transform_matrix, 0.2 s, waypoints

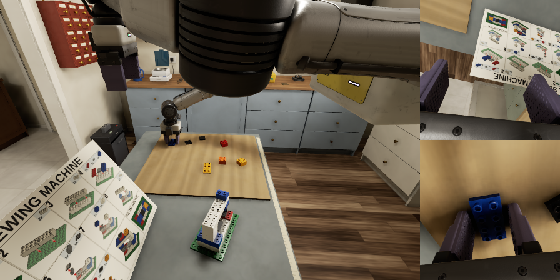R 604 -392 23, 0 0 -100, -99 10 0, 44. L 614 49 442, 0 0 -100, 0 100 0, 94. Base. Camera 437 516 549, -3 -86 -50, -100 3 0
right matrix: -0.100 -0.995 0.000 0.604 -0.995 0.100 0.000 -0.392 0.000 0.000 -1.000 0.023; gripper: 0.044
left matrix: -1.000 0.000 0.000 0.614 0.000 1.000 0.000 0.049 0.000 0.000 -1.000 0.442; gripper: 0.094
base: 0.000 0.000 0.000

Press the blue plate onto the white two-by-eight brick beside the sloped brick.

right matrix: -0.101 -0.995 0.002 0.604 -0.995 0.101 0.000 -0.392 0.000 -0.002 -1.000 0.023; gripper: 0.004
